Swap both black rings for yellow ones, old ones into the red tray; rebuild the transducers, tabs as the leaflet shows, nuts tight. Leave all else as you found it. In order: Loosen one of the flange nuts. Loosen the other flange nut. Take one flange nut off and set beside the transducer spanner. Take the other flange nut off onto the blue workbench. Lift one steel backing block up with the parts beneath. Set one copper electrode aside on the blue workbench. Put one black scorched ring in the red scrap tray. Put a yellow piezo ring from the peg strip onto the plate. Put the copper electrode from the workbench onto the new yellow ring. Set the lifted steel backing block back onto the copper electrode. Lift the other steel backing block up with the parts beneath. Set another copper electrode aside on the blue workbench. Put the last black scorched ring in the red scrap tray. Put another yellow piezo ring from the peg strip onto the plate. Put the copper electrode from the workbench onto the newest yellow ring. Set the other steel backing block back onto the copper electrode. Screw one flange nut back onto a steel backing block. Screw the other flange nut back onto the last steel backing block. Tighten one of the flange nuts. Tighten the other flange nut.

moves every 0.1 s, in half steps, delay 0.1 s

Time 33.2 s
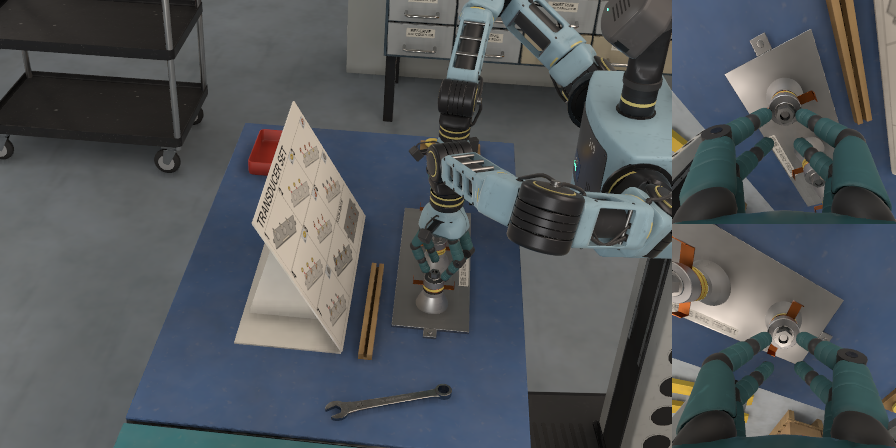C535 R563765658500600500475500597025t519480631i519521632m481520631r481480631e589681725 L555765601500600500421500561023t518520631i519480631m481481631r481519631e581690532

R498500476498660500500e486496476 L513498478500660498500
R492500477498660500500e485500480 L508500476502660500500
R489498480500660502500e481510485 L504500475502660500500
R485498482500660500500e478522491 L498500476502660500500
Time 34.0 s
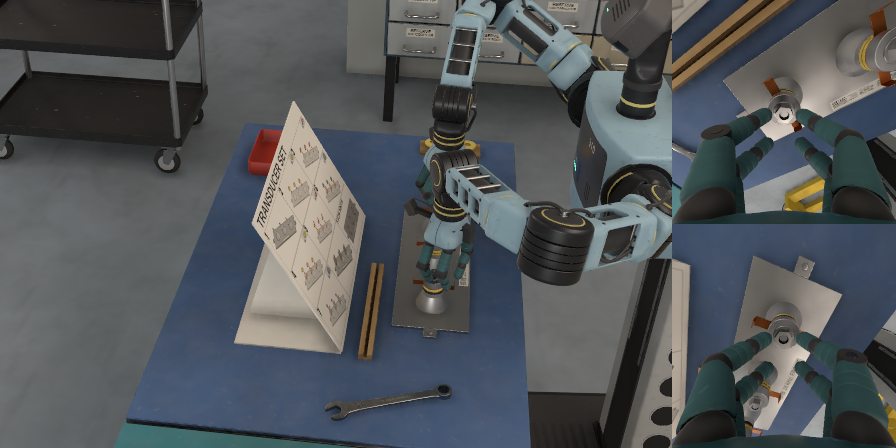C535 R559765653500600500599500515025t519480631i519521632m481520631r481480631e584683720 L555765594500600500569500573023t518520631i519480631m481480631r481520631e584697525

R492500499500568502500e494508501 L493498493500568500500
Re496504499
hold
hold
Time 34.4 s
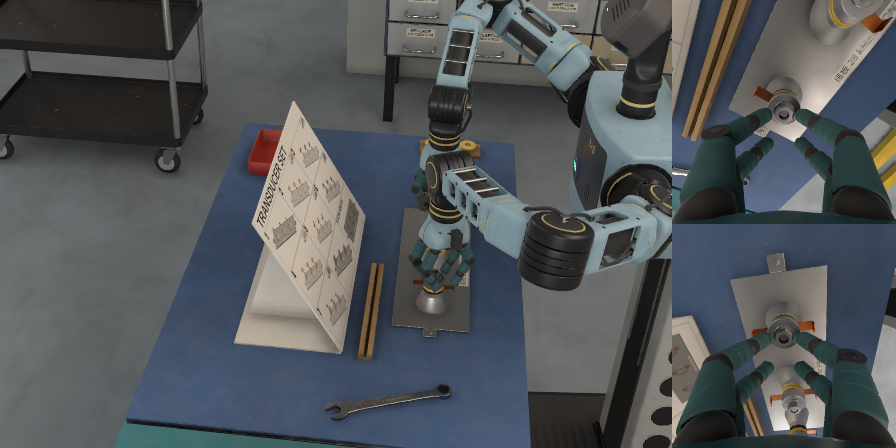C535 R558765652500600500597500475025t519480631i519521632m481520631r481480631e583685720 L554765593500600500591500541023t518520631i519480631m481480631r481520631e584698524

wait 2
Rt499505500i500494499m500495500r500505500 Lt500495500i500506500m500505500r500494500
L502500502
R502498500498498500500t500505500i500494500r500505500 Lt500495500i500506500m500505500r500494500
Rt500505500i500495500m500495500r500505500 Lt500495500i500506500m500505500r500495500
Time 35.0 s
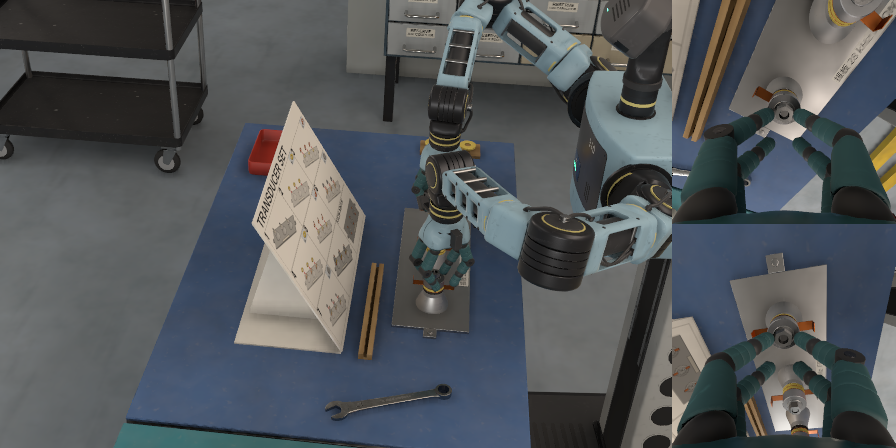C535 R558765652500600501597501475018t518483631i519517631m481517631r481483631e583685720 L554765593500600500592500540016t518516631i519483631m481483631r481517632e584698524

Rt501500500i500498500m500495500r500504500 L502500502500498500500t500498499i500505498m500503499r500496498
R504500501500490500500t500503499i500495498m500496499r500504499 L504500501500490500500t500495498i500509496m500507497r500492497
R510500500500454500500t500507497i500491496m500493497r500507497 L509500505500454500500t500493497i500513494m500509496r500490495
R516500501500410500500t500508497i500489495m500492496r500509496 L514498510500410500500
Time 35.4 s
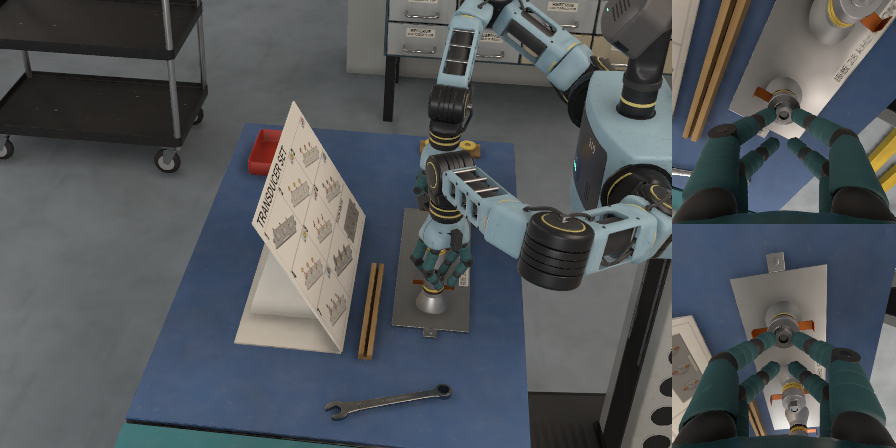C535 R558765652500600500597500476015t519484631i519515631m481512631r481488631e583685721 L554765593500600500591500541013t518515631i519485632m481488630r481511630e584698524

R521500503500374500500t500509497i500488496m500492497r500508497e498520514 L517498516498374500500t500492497i500513495m500506498r500494498e496484511
R523498506500354500500i500488496r500505498e499526518 L517498519498352500500e494480515
R524498512502344500500 L514498522498344500500e491476520
R523500517500342500500e509506517 L508498525500340502500e489478522
